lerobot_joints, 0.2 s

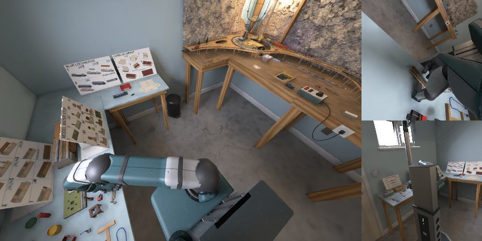R joints -55 77 59 83 158, 340 403 -3, -22 7 -97, -30 -95 0, 20, tips 17 23 107, 17 72 107, 6 43 74. Torso joints 772. Base. Camera 3 132 858, 53 -34 -78, -54 -84 0
{"j1.pos": -55.4, "j2.pos": 77.2, "j3.pos": 59.4, "j4.pos": 82.6, "j5.pos": 158.2, "grip.pos": 21, "thumb_x.pos": 16.7, "thumb_y.pos": 22.6, "thumb_z.pos": 106.6, "index_x.pos": 17.1, "index_y.pos": 71.5, "index_z.pos": 106.9, "middle_x.pos": 6.5, "middle_y.pos": 43.3, "middle_z.pos": 74.4, "t1.pos": 772.1, "forward.pos": 0.0, "left.pos": 0.0, "turn_left.pos": 0.0}

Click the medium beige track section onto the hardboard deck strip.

{"j1.pos": -55.3, "j2.pos": 77.0, "j3.pos": 59.7, "j4.pos": 82.4, "j5.pos": 158.1, "grip.pos": 16, "thumb_x.pos": 16.7, "thumb_y.pos": 25.6, "thumb_z.pos": 106.7, "index_x.pos": 17.1, "index_y.pos": 67.5, "index_z.pos": 108.0, "middle_x.pos": 6.4, "middle_y.pos": 43.3, "middle_z.pos": 74.5, "t1.pos": 771.8, "forward.pos": -0.2, "left.pos": 0.0, "turn_left.pos": 0.0}
